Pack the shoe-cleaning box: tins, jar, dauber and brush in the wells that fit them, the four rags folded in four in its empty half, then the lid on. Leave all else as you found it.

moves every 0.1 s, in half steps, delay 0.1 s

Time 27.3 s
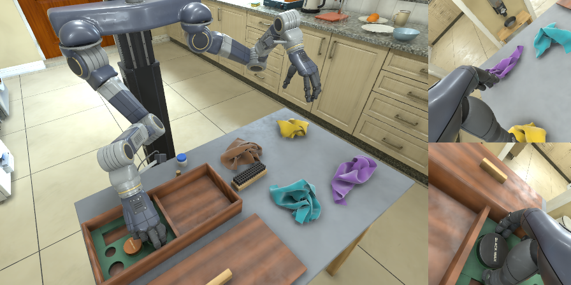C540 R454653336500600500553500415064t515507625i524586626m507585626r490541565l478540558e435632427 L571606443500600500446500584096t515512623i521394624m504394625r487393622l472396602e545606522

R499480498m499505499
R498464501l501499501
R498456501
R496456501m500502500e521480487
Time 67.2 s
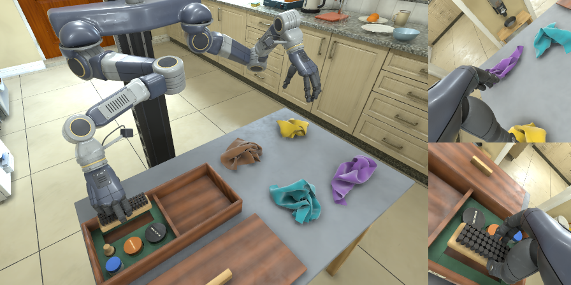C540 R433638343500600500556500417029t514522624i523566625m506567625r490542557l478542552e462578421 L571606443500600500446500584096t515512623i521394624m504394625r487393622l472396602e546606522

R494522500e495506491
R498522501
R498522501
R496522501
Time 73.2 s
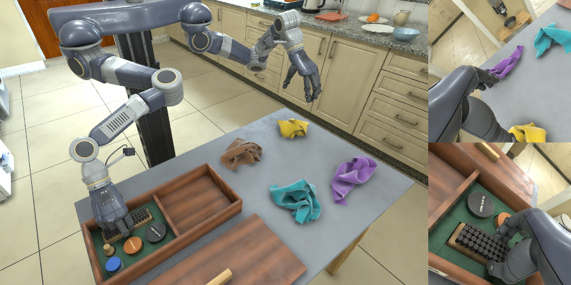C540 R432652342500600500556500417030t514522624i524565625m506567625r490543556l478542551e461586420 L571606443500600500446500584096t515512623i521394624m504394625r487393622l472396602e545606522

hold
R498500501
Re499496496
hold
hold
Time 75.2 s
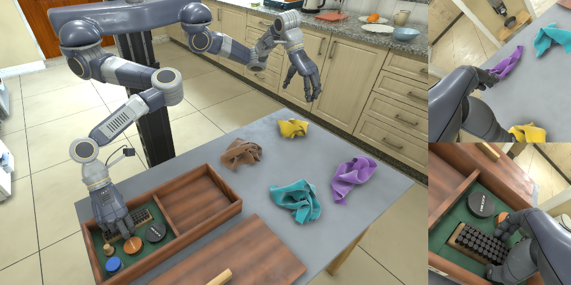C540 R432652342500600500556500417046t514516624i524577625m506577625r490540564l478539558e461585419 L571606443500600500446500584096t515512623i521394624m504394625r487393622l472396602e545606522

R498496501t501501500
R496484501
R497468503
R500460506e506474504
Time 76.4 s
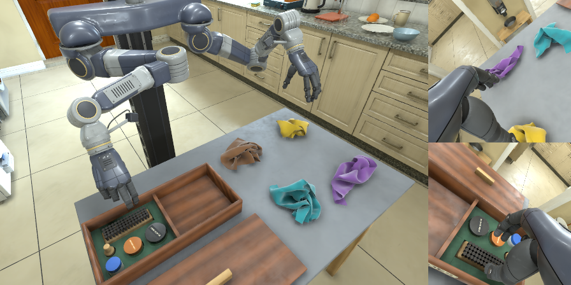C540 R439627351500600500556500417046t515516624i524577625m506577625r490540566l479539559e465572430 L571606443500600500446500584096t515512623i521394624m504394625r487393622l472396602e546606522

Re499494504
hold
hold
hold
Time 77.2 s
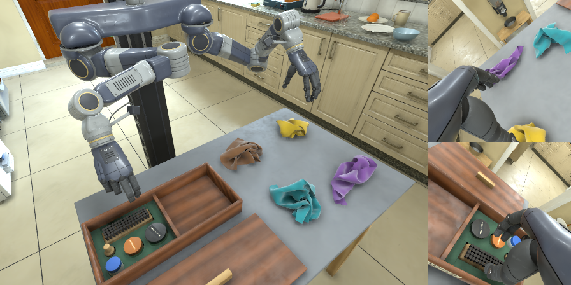C540 R440625352500600500556500417046t515516624i524577625m506577625r490540566l479539559e466570433 L571606443500600500446500584096t515512623i521394624m504394625r487393622l472396602e546606522

L491500497 B501504500
L488500496 B501505500
L485498492 B500507500
L483498493 B500508500
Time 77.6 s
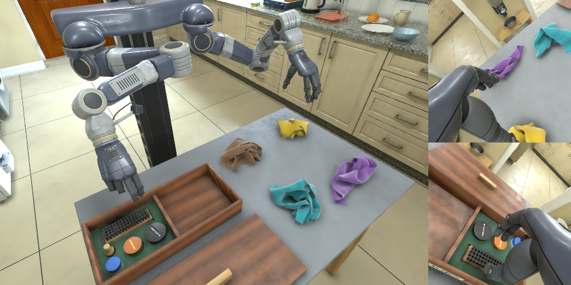C540 R442625353500600500556500417046t515516624i524577625m506577625r490540566l479539559e468570435 L571606443500600500446500584096t515512623i521394624m504394625r487393622l472396602e549606522

L484498495 B501508500
L483498493 B501508500
L480498490 B501510500
L478498491 B501511500
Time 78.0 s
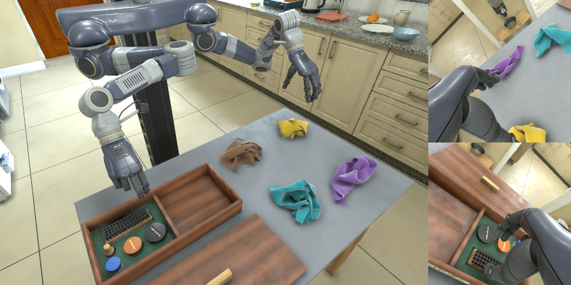C540 R446625355500600500556500417046t515516624i524577625m506577625r490540566l479539559e472570437 L571606443500600500446500584096t515512623i521394624m504394625r487393622l472396602e553607523

L478498492 B501511500
L476498491 B501512500
L473498488 B501513500
L473500488 B501513500
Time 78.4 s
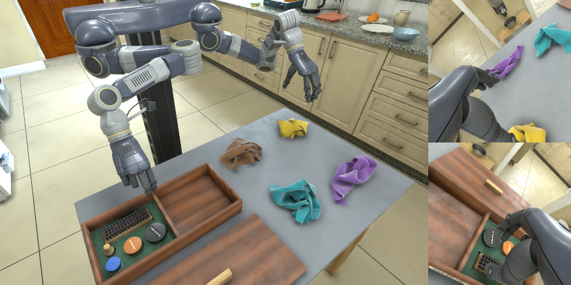C540 R451625358500600500556500417046t515516624i524577625m506577625r490540566l479539559e477570439 L571606443500600500446500584096t515512623i521394624m504394625r487393622l472396602e558607523

L473500488 B501513500
L472498486e505492490 B501514500
L470498487 B501515501
L470498487 B501516501
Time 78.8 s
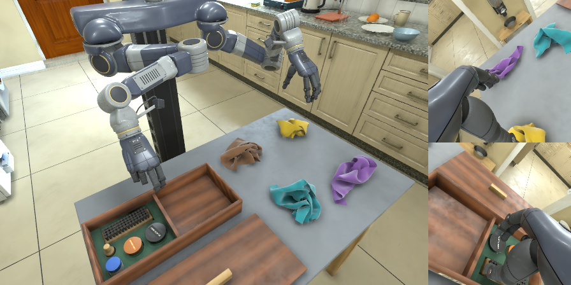C540 R455625360500600500556500417046t515516624i524577625m506577625r490540566l479539559e481570441 L571606443500600500446500584096t515512623i521394624m504394625r487393622l472396602e562606523

L470498487 B501516500
L470498487 B501516500
L468498486 B501516500
L468498486 B502516500
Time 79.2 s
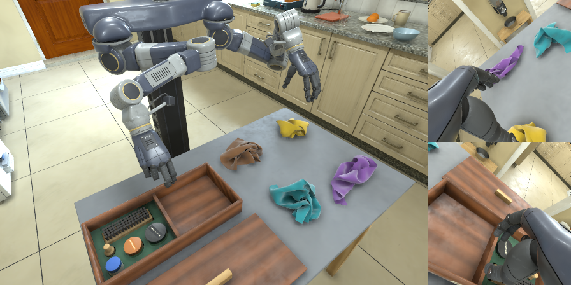C540 R463625364500600500556500417046t515516624i524577625m506577625r490540566l479539559e489570446 L571606443500600500446500584096t515512623i521394624m504394625r487393622l472396602e571605523

L468498486 B502517500
L467498484 B501517500
L468498486 B501517500
L468498487 B501516500
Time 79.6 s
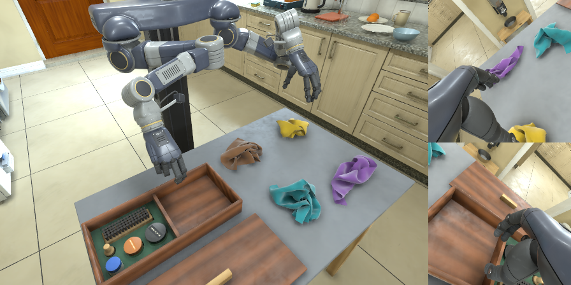C540 R469625367500600500556500417046t515516624i524577625m506577625r490540566l479539559e494570448 L571606443500600500446500584096t515512623i521394624m504394625r487393622l472396602e577605522

L468498486e506490479 B501516500
L467498484 B502517500
L468498486 B502517500
L470500485 B501516500
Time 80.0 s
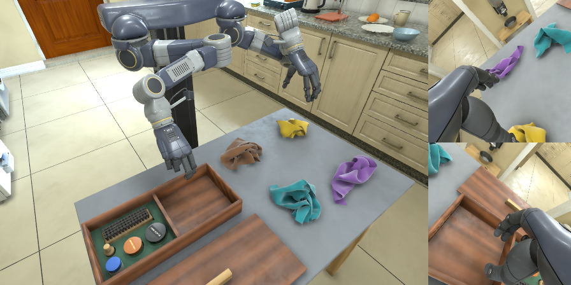C540 R476625371500600500556500417046t515516624i524577625m506577625r490540566l479539559e502570452 L571606443500600500446500584096t515512623i521394624m504394625r487393622l472396602e587602520

L470500487 B501515500
L468498487 B501515500
L470498487 B501515500
L472498486 B501515500
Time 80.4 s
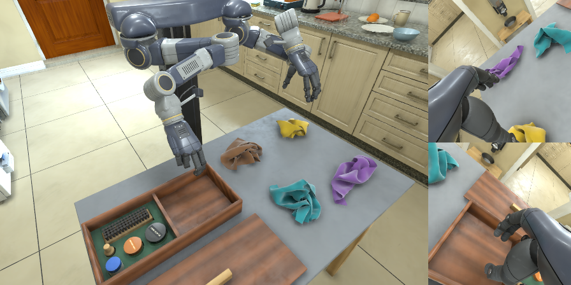C540 R481625374500600500556500417046t515516624i524577625m506577625r490540566l479539559e506570455 L571606443500600500446500584096t515512623i521394624m504394625r487393622l472396602e591602518

L475498487 B501514500
L475498489 B501513500
L473498490e500490481 B501512501
L473498490 B501512501
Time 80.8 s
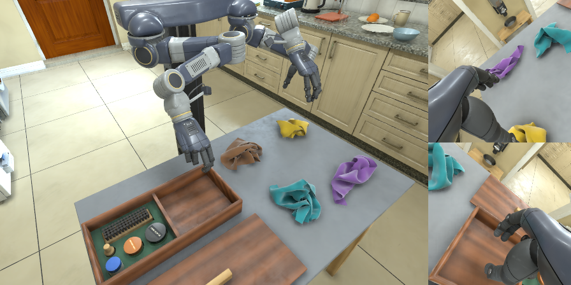C540 R487625377500600500556500417046t515516624i524577625m506577625r490540566l479539559e512570458 L571606443500600500446500584096t515512623i521394624m504394625r487393622l472396602e596600515

L475498489 B501512500
L480500490 B501511499
L482500491 B501509500
L483498493 B501509500
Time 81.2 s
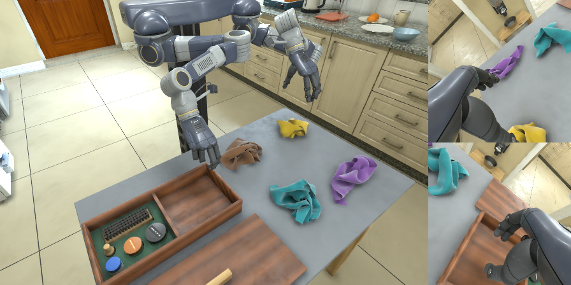C540 R491625379500600500556500417046t515516624i524577625m506577625r490540566l479539559e517570460 L571606443500600500446500584096t515512623i521394624m504394625r487393622l472396602e601599513

L481498494 B501508500
L484498495 B500507500
L486498496 B500506500
L488498496 B501506500
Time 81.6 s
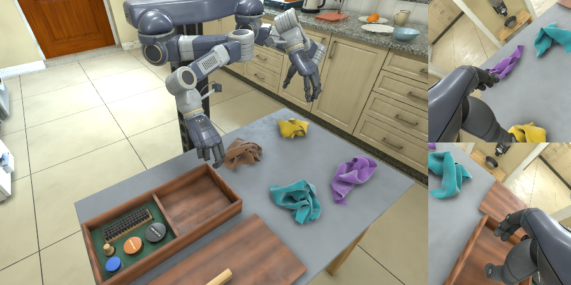C540 R495625381500600500556500417046t515516624i524577625m506577625r490540566l479539559e520570462 L571606444500600500446500584096t515512623i521394624m504394625r487393622l472396602e604598511

L491498497 B501505500
L492500496 B500503500
L493500498 B500502500
hold
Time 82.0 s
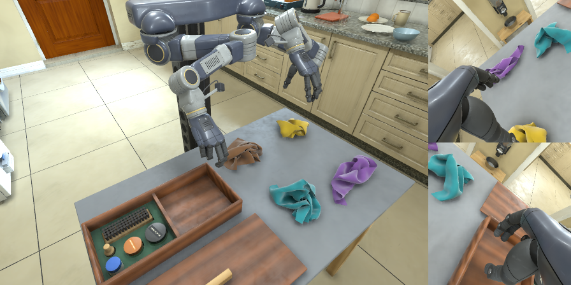C540 R496625382500600500556500417046t515516624i524577625m506577625r490540566l479539559e522570463 L572606443500600500446500584096t515512623i521394624m504394625r487393622l472396602e605597510

hold
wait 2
R498496501 L498500501
R498488501e499490498 Le497498505
R498480501e499482498 Le497494509
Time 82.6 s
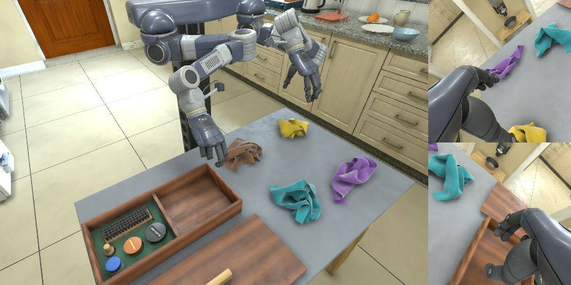C540 R496624382500600500556500417046t515516624i524577625m506577625r490540566l479539559e522569463 L571606443500600500446500584096t515512623i521394624m504394625r487393622l472396602e605597511

R496476501e499476498 Le498492513
R497472503e499472498 Le496492514
R498466501e500468500 Le495490516
R498464501e499464498 L498500501e494488519
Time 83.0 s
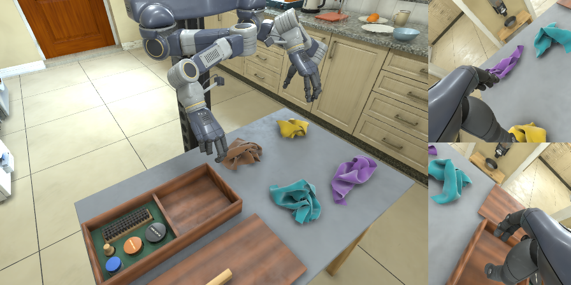C540 R496618382500600500556500417046t515516624i524577625m506577625r490540566l479539559e522562463 L571606443500600500446500584096t515512623i521394624m504394625r487393622l472396602e604595514

R498462501e499462498 Le494488519
R498460501e499462498 Le494486519
R498460501e500462500 Le494486519
R496462501e500464500 Le492486520
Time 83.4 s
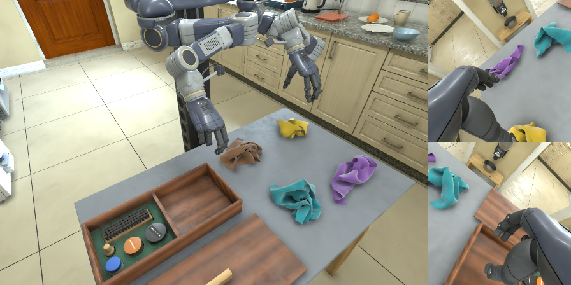C540 R496611382500600500556500417046t515516624i524577625m506577625r490540566l479539559e522555463 L571606443500600500446500584096t515512623i521394624m504394625r487393622l472396602e603593517

R497464503e499466498 Le491484518
R498468501e499470498 Le492486515
R498474501e499476498 Le494488513
R498480501e499482498 L498496501
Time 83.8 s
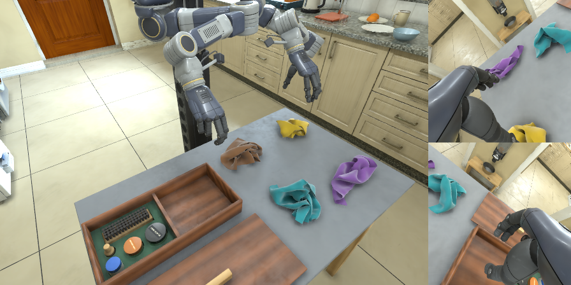C540 R496602382500600500556500417046t515516624i524577625m506577625r490540566l479539559e522546463 L571606443500600500446500584096t515512623i521394624m504394625r487393622l472396602e601589521

R498486501e499488498
hold
hold
hold
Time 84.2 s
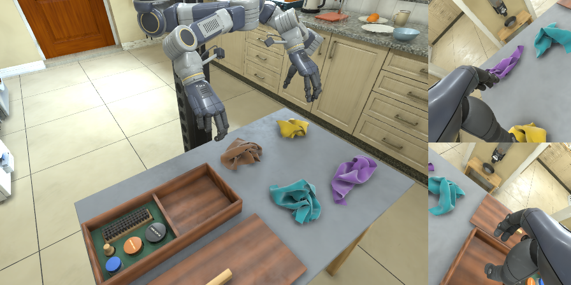C540 R496600382500600500556500417046t515516624i524577625m506577625r490540566l479539559e522545463 L571606443500600500446500584096t515512623i521394624m504394625r487393622l472396602e600588522

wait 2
R496498499499498503500
R494494496496494506500
R493490492492490509500
R494488487488484515500e503530501
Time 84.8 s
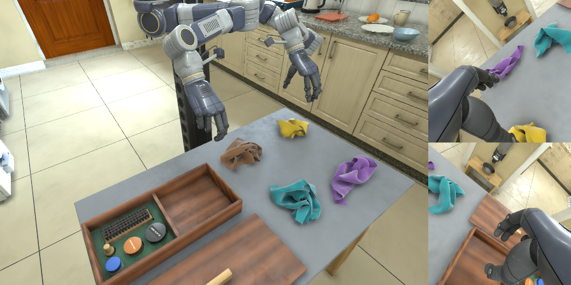C540 R496599381497600498559500419046t515516624i524577625m506577625r490540566l479539559e522546463 L571606443500600500446500584096t515512623i521394624m504394625r487393622l472396602e600588522

R492484484486478520500e503540501
R494482481483474525500e500540500
R495478480481468530500e498548501
R499474479478462535500e496552499
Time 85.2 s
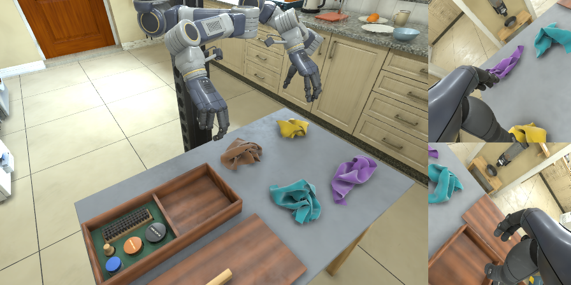C540 R494595376482597484572502431046t515516624i524577625m506577625r490540566l479539559e522555463 L571606443500600500446500584096t515512623i521394624m504394625r487393622l472396602e600588522

R504472480477458539500e491560497
R508472480477452546500e489564499
R518474483477446552500e482570498
R528476489479442556500e478576499
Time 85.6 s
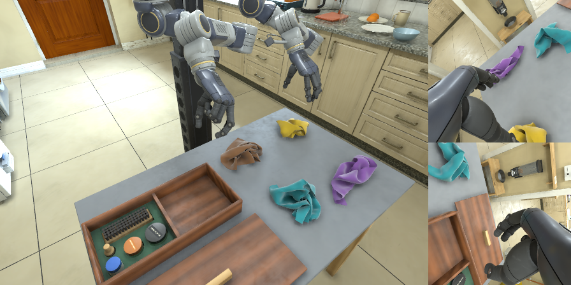C540 R495589370462582458589520458046t515516624i524577625m506577625r490540566l479539559e519570463 L571606443500600500446500584096t515512623i521394624m504394625r487393622l472396602e600588522

R536480494480440560500e472576499
R544488498483438561500e465578497
R549502502485438556500e458578489
R551520508493442547500e449578479
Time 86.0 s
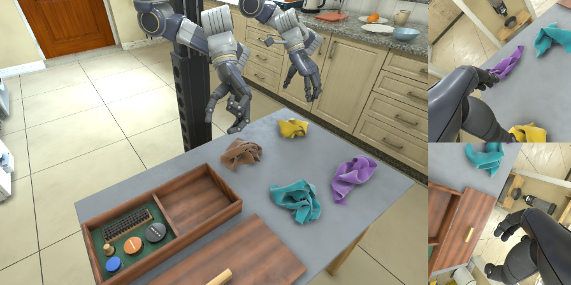C540 R503584368456557431584553490046t515516624i524577625m506577625r490540566l479539559e514582463 L571606443500600500446500584096t515512623i521394624m504394625r487393622l472396602e600588522

R546538512500450538500e439574470
R533550510505464521500e432568460
R512550504508484499500e426560451 L496500501
R493544498510508480500e423548446
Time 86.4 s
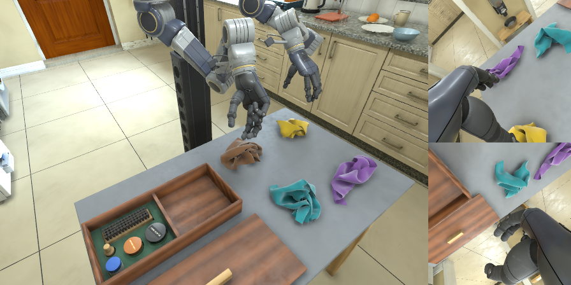C540 R515593370472546415564575519046t515516624i524577625m506577625r490540566l479539559e497603455 L571606443500600500446500584096t515512623i521394624m504394625r487393622l472396602e600588522

R482534496512524466500e421538448
R475528496512532462500e421530455
R470524498511536463500e422528463
R466522501509538463500e423526473
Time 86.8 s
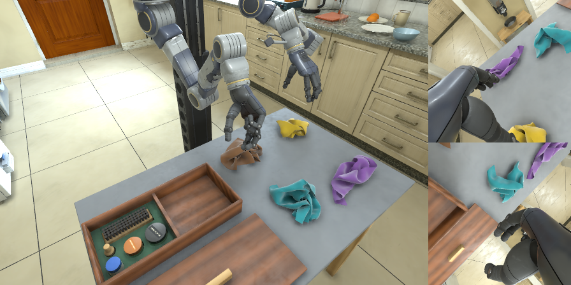C540 R512601369470557424579559514046t515516624i524577625m506577625r490540566l479539559e484609447 L571606443500600500446500584096t515512623i521394624m504394625r487393622l472396602e600588522

R468522506509538465500e427522483
R473524513512536466500e429518490
R480528522516534465500e433518495
R484532529518534466500e437516502
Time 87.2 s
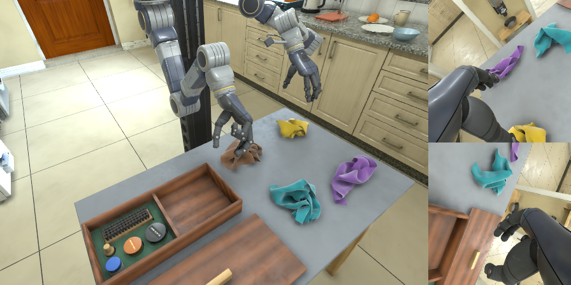C540 R505607371467571438593536492046t515516624i524577625m506577625r490540566l479539559e467614443 L571606443500600500446500584096t515512623i521394624m504394625r487393622l472396602e600588522

R489534535521532470500e442514509
R494534540524528471500e448512513
R498532543524526471500e453512516
R500530544525526473500e460510518
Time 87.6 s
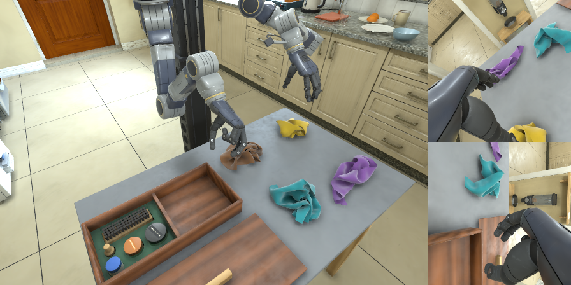C540 R503615379474587458595516474046t515516624i524577625m506577625r490540566l479539559e454617445 L571606443500600500446500584096t515512623i521394624m504394625r487393622l472396602e600588522

R503526546525524475500e466508518
R506520544526522476500e472506518
R507516540525518479500e476504517
R506514538521516482500e480504515
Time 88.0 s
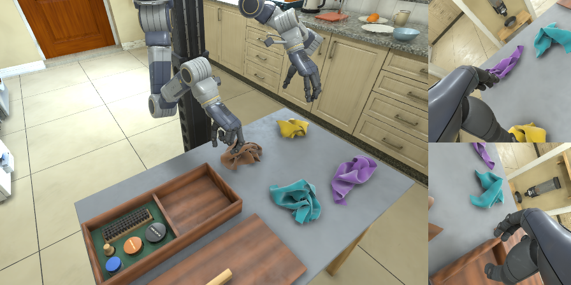C540 R505622391488598482590503456046t515516624i524577625m506577625r490540566l479539559e444620450 L571606443500600500446500584096t515512623i521394624m504394625r487393622l472396602e600588522

R505510534518514485500e484504514
R505506528515512489500e489502510
R505504521513508489500e492502509
R503504516510506492500e494502506
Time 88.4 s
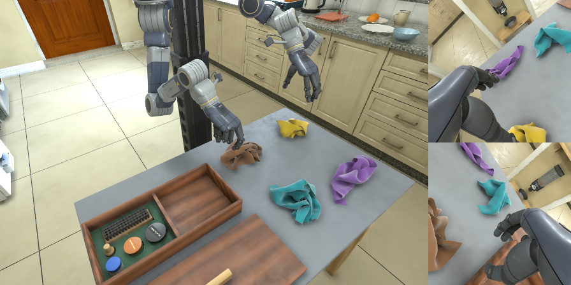C540 R507624398496600495586501448046t515516624i524577625m506577625r490540566l479539559e442621453 L571606443500600500446500584096t515512623i521394624m504394625r487393622l472396602e600588522

R501502510
hold
R499498503500500500500
hold
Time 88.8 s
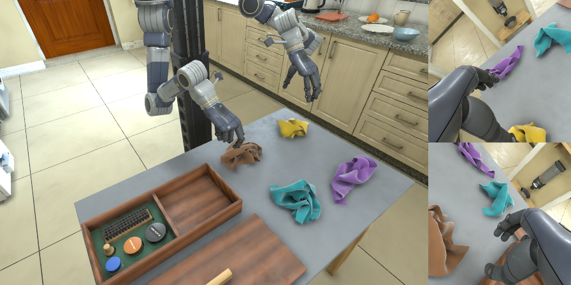C540 R508625400500600500584500446046t515516624i524577625m506577625r490540566l479539559e441621454 L571606443500600500446500584096t515512623i521394624m504394625r487393622l472396602e600588522

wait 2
Rt500497501i499504501m500497498
Rt500489501i497513501m499483489
Rt500480500i495520500m499470471
Rt500477498i494522498m500473461
Rt500483497i494515497m501488467
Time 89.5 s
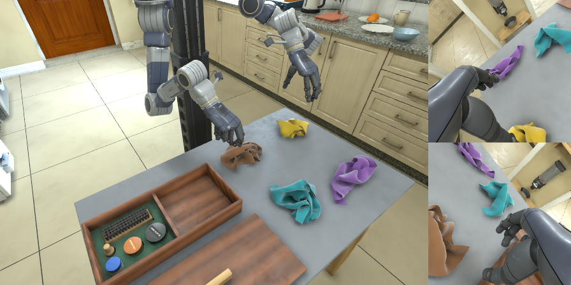C540 R508625400500600500584500446057t515501625i520595626m505551603r490540566l479539559e441621454 L571606443500600500446500584096t515512623i521394624m504394625r487393622l472396602e600588522

Rt500491498m501497480
Rm500499491
Rm500499496
Ri500503499
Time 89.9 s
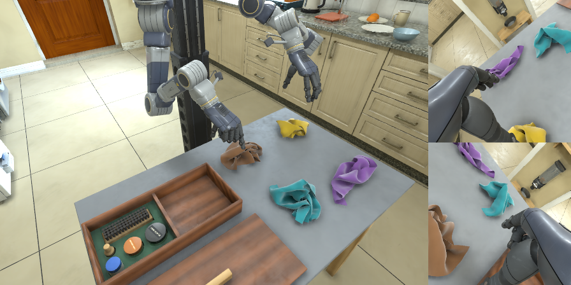C540 R508625400500600500584500446070t515488623i515603625m506544576r490540566l479539559e441621454 L571606443500600500446500584096t515512623i521394624m504394625r487393622l472396602e600588522

hold
hold
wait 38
Li499500500m500508500r500502501
Li497500500m500530494r500525500l501510505
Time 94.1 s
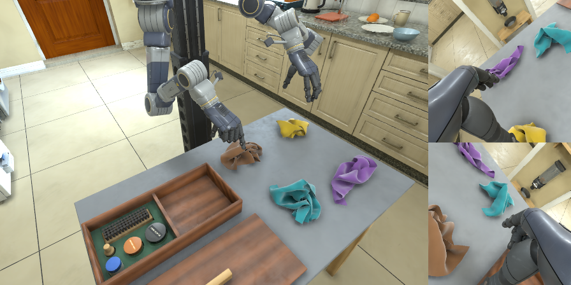C540 R508625400500600500584500446071t515488623i515605624m506544574r490540566l479539559e441621454 L571606443500600500446500584096t515512623i521394624m504394625r487393622l472396602e600588522

Li495500500m501552474r501555484l504540505
Lm502549454r502558458l507562483
Li497500500m502527459r502535448l506549456
Lm501508477r501510464l503521458
